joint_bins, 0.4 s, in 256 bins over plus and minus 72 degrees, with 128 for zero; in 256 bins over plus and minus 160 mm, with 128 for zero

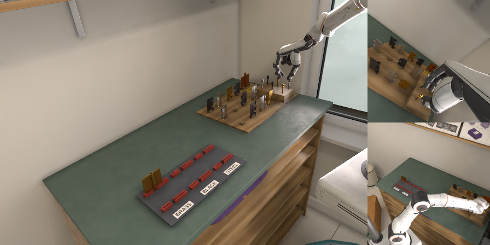R joints 32 25 93 35 46 -88, 684 -242 148, 7 2 -100, 97 23 7, 23, tips 22 44 177, 34 89 178, 9 89 178, -14 57 94, -30 55 85. Torso joints 526. Base. Camera -154 782 671, 76 -39 -51, -51 -85 -11

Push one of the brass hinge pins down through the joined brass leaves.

128 130 128 130 127 126 43 128 128 128 128 128 128 128 128 128 128 128 128 128 128 128 128 128 128 128
